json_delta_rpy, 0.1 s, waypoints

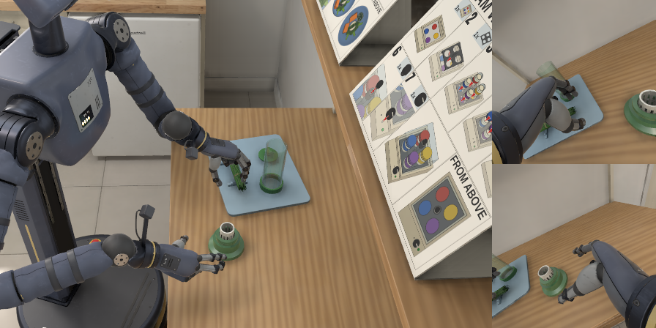R 489 -185 104, 25 78 -58, 95 -30 0, 96, tips 15 -9 124, 23 101 126, 6 102 125, -10 40 66, -22 39 59. L 487 58 108, 24 -8 -97, -86 -48 -17, 50, tips 15 -14 125, 24 -79 125, 6 -80 125, -10 -41 66, -21 -39 60. Base. Camera 730 -928 1175, -14 70 -70, 96 27 7

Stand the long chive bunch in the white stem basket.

{"right": {"position": {"x": -1.5, "y": -1.7, "z": -0.4}, "rotation": {"roll": 0.1, "pitch": -0.1, "yaw": 0.0}, "grip": 1.00, "thumb": {"thumb_x": 0.0, "thumb_y": -0.9, "thumb_z": -0.7}, "index": {"index_x": 0.2, "index_y": 2.0, "index_z": -0.7}, "middle": {"middle_x": 0.0, "middle_y": -0.2, "middle_z": 0.0}, "ring": {"ring_x": -0.1, "ring_y": 0.0, "ring_z": 0.0}, "little": {"little_x": 0.3, "little_y": -0.1, "little_z": -0.1}}, "left": {"position": {"x": -9.6, "y": 33.0, "z": -6.7}, "rotation": {"roll": 11.9, "pitch": 2.7, "yaw": 5.1}, "thumb": {"thumb_x": -0.1, "thumb_y": -0.1, "thumb_z": 0.0}, "middle": {"middle_x": 0.0, "middle_y": -0.2, "middle_z": 0.1}, "ring": {"ring_x": 0.0, "ring_y": 0.0, "ring_z": 0.1}, "little": {"little_x": 0.3, "little_y": 0.0, "little_z": 0.0}}, "base": {"forward": 0.2, "left": 0.0, "turn_left": -0.1}}
